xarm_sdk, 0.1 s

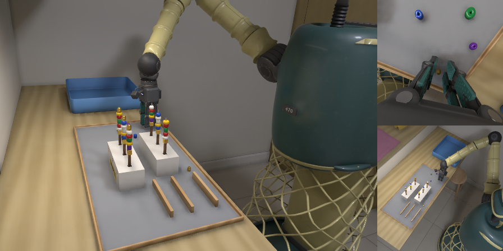R 567 -387 38, -1 0 -100, 7 -100 0, 23. Camera 1023 678 499, -48 -79 -38, -87 50 6
arm.set_servo_cartesian([566.7, -387.3, 37.5, -179.9, 0.3, 3.9])
arm.set_gripper_position(178)

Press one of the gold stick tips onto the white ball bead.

arm.set_servo_cartesian([567.2, -387.1, 27.6, -179.9, 0.2, 3.9])
